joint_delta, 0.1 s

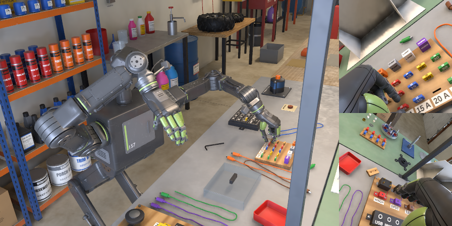R joints 136 38 -84 96 -81 101 -120, 421 -142 1184, 0 0 -100, 100 0 0, 96, tips 15 -12 123, 21 106 124, 4 106 125, -13 107 122, -28 104 102. L joints -32 94 39 115 68 -67 47, 452 436 903, 4 1 -100, -96 -27 -4, 5, tips 15 -33 124, 15 -61 125, 7 -44 74, -10 -40 66, -21 -39 60. Torso joints 289. Base. Camera 1055 -758 1676, -64 63 -44, 72 69 -5

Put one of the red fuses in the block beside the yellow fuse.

R500501500500500500500500 L494498493502490510506501t500500500i500500500m500500500r500500500l500500500 B500500500
